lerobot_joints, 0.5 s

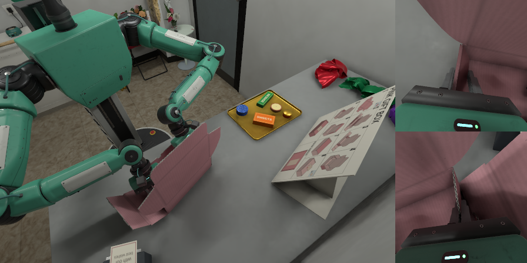R joints 65 41 -80 111 -140 87 -96, 614 -187 18, 49 -14 -86, -26 -97 1, 3. L joints 74 24 -90 105 39 -82 84, 626 28 38, 58 -1 -82, -2 -100 0, 32. Torso joints 555. Base. Camera 933 -253 695, -46 44 -77, 77 63 -9
{"right_j1.pos": 64.8, "right_j2.pos": 40.6, "right_j3.pos": -79.9, "right_j4.pos": 110.9, "right_j5.pos": -140.3, "right_j6.pos": 87.4, "right_j7.pos": -96.0, "right_grip.pos": 3, "left_j1.pos": 73.8, "left_j2.pos": 23.8, "left_j3.pos": -90.0, "left_j4.pos": 104.9, "left_j5.pos": 38.8, "left_j6.pos": -82.4, "left_j7.pos": 83.6, "left_grip.pos": 29, "t1.pos": 555.0, "forward.pos": 0.0, "left.pos": 0.0, "turn_left.pos": 0.0}

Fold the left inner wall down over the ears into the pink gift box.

{"right_j1.pos": 63.8, "right_j2.pos": 41.0, "right_j3.pos": -80.2, "right_j4.pos": 110.8, "right_j5.pos": -141.5, "right_j6.pos": 85.5, "right_j7.pos": -95.6, "right_grip.pos": 4, "left_j1.pos": 73.7, "left_j2.pos": 24.6, "left_j3.pos": -89.8, "left_j4.pos": 105.2, "left_j5.pos": 38.9, "left_j6.pos": -82.2, "left_j7.pos": 83.2, "left_grip.pos": 3, "t1.pos": 554.3, "forward.pos": 0.1, "left.pos": 0.1, "turn_left.pos": 0.0}
